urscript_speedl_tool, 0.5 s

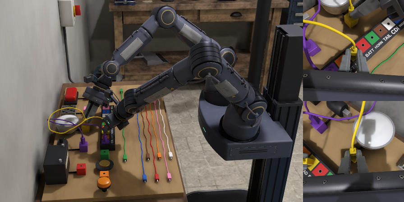R -258 843 1381, -41 77 -49, -77 0 64, 12. L -170 843 1309, -50 77 41, 64 0 77, 12. Camera 913, 0 48 88, 100 0 0

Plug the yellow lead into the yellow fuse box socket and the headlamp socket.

speedl(in_tool([0.000, -0.001, -0.001, 0.01, 0.01, 0.01]), a=5) # right
rq_move(193) # right
speedl(in_tool([-0.002, 0.001, -0.001, 0.00, 0.00, 0.00]), a=5) # left
rq_move(193) # left
